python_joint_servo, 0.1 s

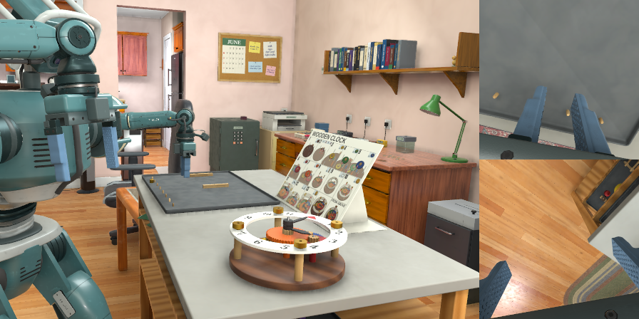R joints 140 51 -110 119 -60 90 -117, 363 -200 282, 12 0 -99, 0 100 0, 110. L joints 97 135 -91 114 -92 96 24, 118 586 99, 0 0 -100, 71 -71 0, 28. Torso joints 326. Base. Camera 845 -752 424, -35 92 -17, 93 36 3
right.servo_j([2.446, 0.896, -1.923, 2.076, -1.053, 1.579, -2.043])
right.gripper.move(0.110)
left.servo_j([1.689, 2.356, -1.580, 1.998, -1.614, 1.676, 0.423])
left.gripper.move(0.028)
torso.move(0.326)
base.move(0.000, 0.000, 0.000)

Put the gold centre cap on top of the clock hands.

right.servo_j([2.448, 0.895, -1.922, 2.073, -1.051, 1.581, -2.044])
left.servo_j([1.685, 2.436, -1.574, 1.909, -1.632, 1.670, 0.253])
